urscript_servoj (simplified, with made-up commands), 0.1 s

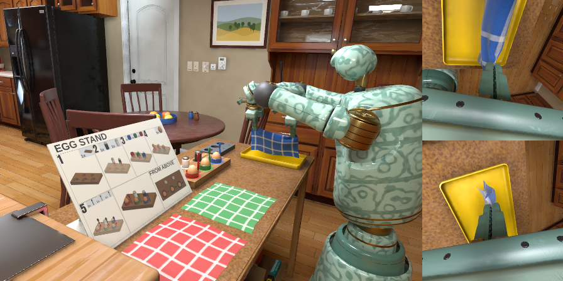R joints 116 20 -96 82 144 -140 114, 577 -159 932, -1 -38 -93, -1 -93 38, 2. L joints 120 -1 -93 102 119 -74 124, 384 -156 929, 0 -37 -93, -1 -93 37, 2. Torso joints 192. Base. Camera 111 1163 1252, 46 -84 -28, -87 -49 4
right: servoj([2.0311, 0.3432, -1.6738, 1.4254, 2.5067, -2.4421, 1.9921])
right: rq_move(251)
left: servoj([2.0943, -0.0174, -1.6169, 1.7854, 2.0837, -1.2973, 2.1653])
left: rq_move(251)
set_torso([0.192])
set_base([0.000, 0.000, 0.0000])

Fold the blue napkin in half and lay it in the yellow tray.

right: servoj([2.0508, 0.3828, -1.7467, 1.4603, 2.4734, -2.4125, 1.9541])
right: rq_move(255)
left: servoj([2.0440, -0.0670, -1.6171, 1.7346, 1.9958, -1.2378, 2.1565])
left: rq_move(255)
set_torso([0.194])
set_base([0.000, 0.000, -0.0001])
